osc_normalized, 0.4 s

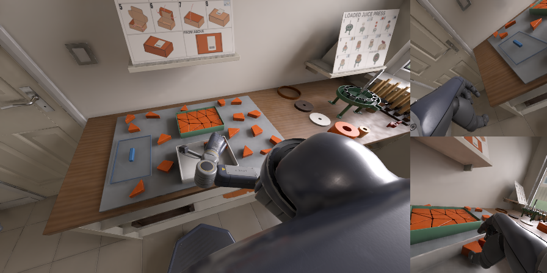R 420 -276 64, 57 -23 -79, 31 -83 47, 29, tips 15 16 124, 15 77 125, 7 44 74, -10 40 66, -21 39 60. L 382 379 171, 0 0 -100, -98 17 0, 28, tips 15 -17 124, 15 -76 125, 6 -43 74, -10 -40 66, -21 -39 59. Base. Head -33 50. Camera 97 -41 578, 54 -35 -77, -54 -84 0

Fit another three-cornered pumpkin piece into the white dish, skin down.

[-0.015, 0.045, 0.185, 0.000, 0.000, 0.000, 0.39, 0.000, 0.000, 0.000, 0.000, 0.000, 0.000, 0.000, 0.000, 0.000, 0.000, 0.000, 0.000, 0.000, 0.000, 0.000, -0.001, 0.002, 0.000, 0.000, 0.000, 0.000, 0.43, 0.000, 0.000, 0.000, 0.000, 0.000, 0.000, 0.000, 0.000, 0.000, 0.000, 0.000, 0.000, 0.000, 0.000, 0.000, 0.000, 0.000, 0.000, 0.000, 0.000]
